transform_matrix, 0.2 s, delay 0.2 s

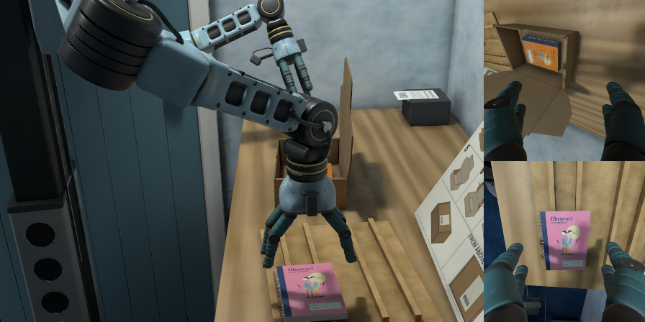R 369 -407 103, 0 0 -100, 100 -9 0, 112, tips 18 -65 131, 19 65 131, -19 64 132, -19 -64 132. L 492 178 176, 22 -47 -86, 18 88 -44, 112, tips 19 66 132, 19 -66 131, -19 -66 131, -19 66 131. Base. Camera 189 -1175 610, 10 91 -40, 99 -13 -5
right matrix: 0.092 0.996 0.000 0.369 0.996 -0.092 0.002 -0.407 0.002 0.000 -1.000 0.103; gripper: 0.112; thumb: 0.018 -0.065 0.131; index: 0.019 0.065 0.131; middle: -0.019 0.064 0.132; ring: -0.019 -0.064 0.132
left matrix: -0.959 0.178 0.221 0.492 0.056 0.882 -0.468 0.178 -0.278 -0.437 -0.856 0.176; gripper: 0.112; thumb: 0.019 0.066 0.132; index: 0.019 -0.066 0.131; middle: -0.019 -0.066 0.131; ring: -0.019 0.066 0.131
base: 0.000 0.000 0.000

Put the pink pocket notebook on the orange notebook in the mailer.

right matrix: 0.093 0.996 0.002 0.372 0.996 -0.093 0.002 -0.409 0.003 0.002 -1.000 0.048; index: 0.019 0.066 0.131; middle: -0.019 0.065 0.132; ring: -0.019 -0.065 0.132
left matrix: -0.959 0.178 0.220 0.493 0.056 0.881 -0.469 0.178 -0.278 -0.437 -0.855 0.176
